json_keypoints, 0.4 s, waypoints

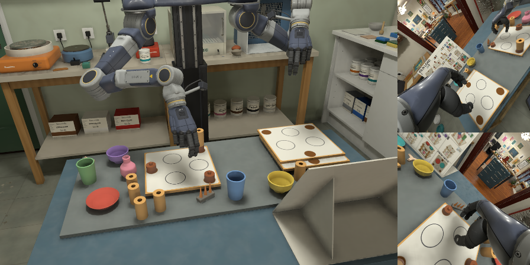R 526 -104 127, 0 0 -100, 98 17 0, 48, tips 15 15 125, 24 78 126, 7 78 126, -10 40 66, -22 39 59. L 356 306 303, -1 1 -100, -93 38 1, 49, tips 15 -15 124, 23 -79 125, 7 -79 125, -10 -40 66, -22 -39 59. Base. Camera 1367 -205 649, -87 14 -48, 18 98 -3
{"right": {"points": [526.2, -104.3, 247.1, 492.6, -109.6, 127.1, 559.2, -97.9, 127.0], "thumb": [14.7, 15.4, 124.7], "index": [24.0, 77.5, 125.6], "middle": [6.8, 78.5, 125.9], "ring": [-9.6, 39.9, 65.8], "little": [-21.5, 39.4, 59.4]}, "left": {"points": [357.1, 305.6, 422.6, 324.8, 319.3, 302.9, 388.2, 293.4, 302.4], "thumb": [15.1, -15.4, 124.0], "index": [23.3, -78.7, 125.4], "middle": [6.8, -79.2, 124.8], "ring": [-9.7, -40.4, 66.0], "little": [-21.6, -39.4, 59.5]}, "base": [0.0, 0.0, 0.000]}

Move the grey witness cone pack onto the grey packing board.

{"right": {"points": [526.3, -96.1, 247.9, 492.6, -102.6, 128.1, 559.4, -90.9, 127.8], "thumb": [14.8, 14.6, 124.7], "middle": [6.7, 78.6, 125.9], "ring": [-9.6, 39.8, 65.8], "little": [-21.2, 39.3, 58.9]}, "left": {"points": [357.1, 315.2, 420.1, 324.6, 327.7, 300.2, 388.3, 301.7, 300.0], "thumb": [15.2, -15.1, 124.0], "index": [23.3, -78.9, 125.5], "middle": [6.8, -79.4, 124.9], "ring": [-9.8, -40.4, 66.2], "little": [-21.4, -38.8, 58.8]}, "base": [0.0, 74.0, 0.002]}
